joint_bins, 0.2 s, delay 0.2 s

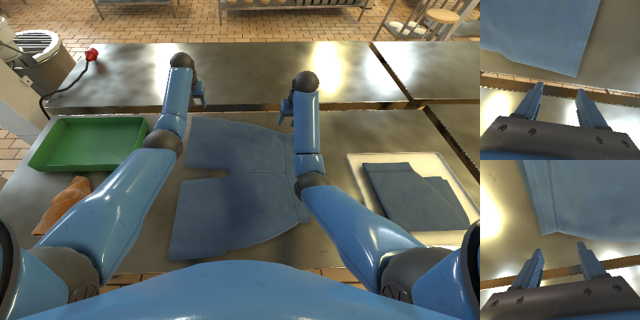R joints -2 38 85 0 -109 2, 672 -200 104, 24 0 -97, 0 100 0, 59. L joints -2 57 47 0 -90 1, 775 194 105, 24 0 -97, 1 100 0, 58. Torso joints 682. Base. Head 0 57. Camera 100 0 695, 54 0 -84, 0 -100 0

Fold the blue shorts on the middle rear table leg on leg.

128 129 128 128 127 128 160 128 129 129 128 127 128 157 114 128 128 128 128 128
